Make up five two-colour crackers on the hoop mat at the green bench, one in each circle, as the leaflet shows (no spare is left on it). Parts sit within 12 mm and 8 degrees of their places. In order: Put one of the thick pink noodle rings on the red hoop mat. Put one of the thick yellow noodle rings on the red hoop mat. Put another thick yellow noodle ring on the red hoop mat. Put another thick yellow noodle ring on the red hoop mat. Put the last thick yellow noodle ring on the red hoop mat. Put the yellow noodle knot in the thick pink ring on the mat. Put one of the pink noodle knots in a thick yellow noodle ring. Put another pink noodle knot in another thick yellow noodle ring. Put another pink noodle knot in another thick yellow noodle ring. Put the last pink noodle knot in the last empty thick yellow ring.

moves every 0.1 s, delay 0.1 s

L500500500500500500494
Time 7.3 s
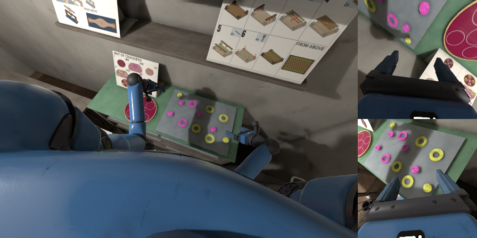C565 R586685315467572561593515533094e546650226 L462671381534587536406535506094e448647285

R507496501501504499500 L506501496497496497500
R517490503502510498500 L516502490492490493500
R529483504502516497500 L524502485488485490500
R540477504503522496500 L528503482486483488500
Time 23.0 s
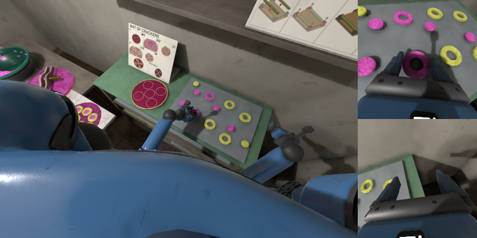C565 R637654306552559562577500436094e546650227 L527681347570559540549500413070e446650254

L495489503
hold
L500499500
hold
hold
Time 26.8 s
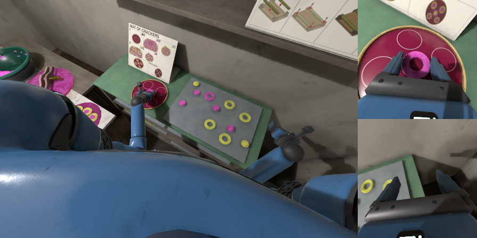C565 R637654306552559562577500436094e546650227 L443688395510559580599500488070e448650268

hold
hold
hold
hold
L500490500
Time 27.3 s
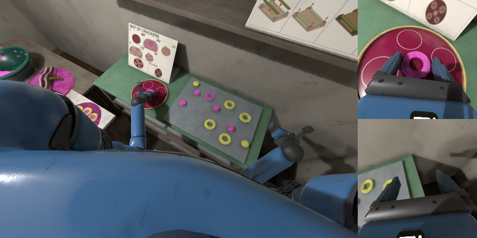C565 R637654306552559562577500436094e546650227 L443688395510559580599500488080e448650268

L503479498500501500505
L515474491500506500500
L529474483500510500500
L543481475500513500500
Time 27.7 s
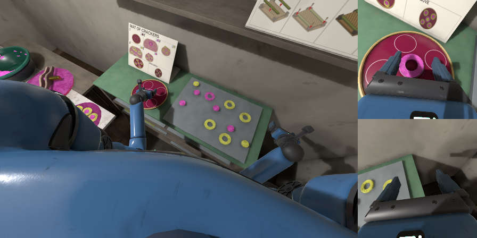C565 R638654306552559562577500436094e546650227 L450677391516559579598500480085e449651265

L552491469500515500500
L555497466500515500500
L556500466500515500500
L556501466500516499500
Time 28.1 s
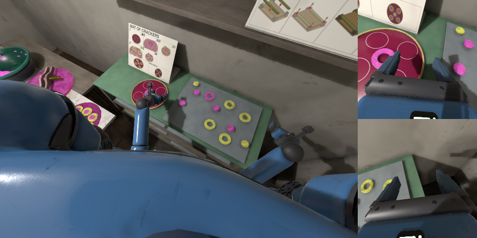C565 R637654306552559562577500436094e546650227 L473675377532559574591501459085e449651254

L556501466500516499500
L556500465500516499500
L556500465500516499500
L556501465500515500500
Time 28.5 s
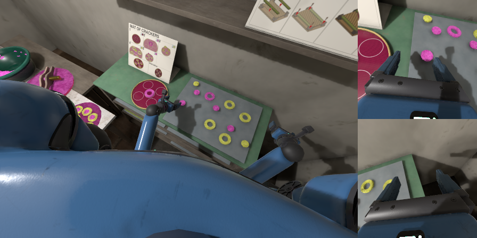C565 R637654306552559562577500436094e546650227 L498675361549559564579500439085e446650248

L556500465500515500500
L556500464500516499500
L556501464500516499500
L556501465500516499500
